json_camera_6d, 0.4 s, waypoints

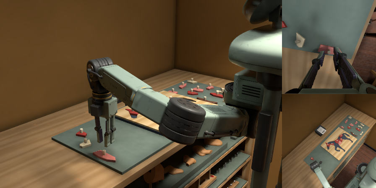R -124 151 1146, 2 94 35, 87 16 -46, 26. Base. Camera 617, 0 -94 -34
{"arm": {"position": [-0.124, 0.151, 1.146], "rotation": [0.488, -0.308, 0.817, 0.873, 0.156, -0.463], "gripper": 0.026}, "base": [0.000, 0.000, 0.000]}

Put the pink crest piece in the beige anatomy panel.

{"arm": {"position": [-0.126, 0.190, 1.154], "rotation": [0.485, -0.303, 0.820, 0.874, 0.152, -0.461], "gripper": 0.026}, "base": [0.000, 0.000, 0.000]}
